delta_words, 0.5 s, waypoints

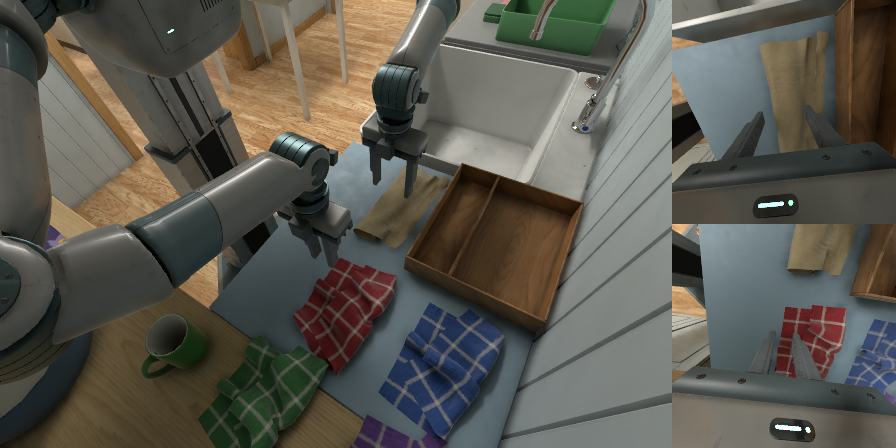R -86 582 347, 0 100 0, 84 0 -55, 31. L 71 611 550, 0 100 0, 82 0 -58, 75. Base. Camera 669, -9 81 59, 99 11 0

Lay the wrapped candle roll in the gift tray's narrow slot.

R right 0 L left 3 down 9 near 4 tipaway 0 close 3 B500500500
